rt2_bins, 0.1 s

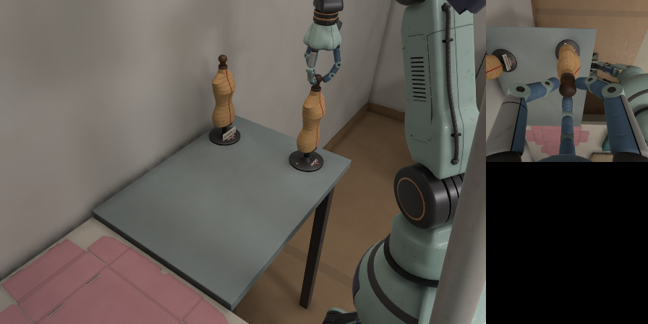R 323 -324 1112, 0 -1 -100, -81 59 -1, 28, tips 0 -21 146, 19 12 147, -19 12 146. Base. Camera 37 634 1576, 37 -70 -61, -88 -48 1

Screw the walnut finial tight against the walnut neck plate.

0 128 128 128 128 128 128 200 128 128 128 128 128 128 128 128 128 128 128 128
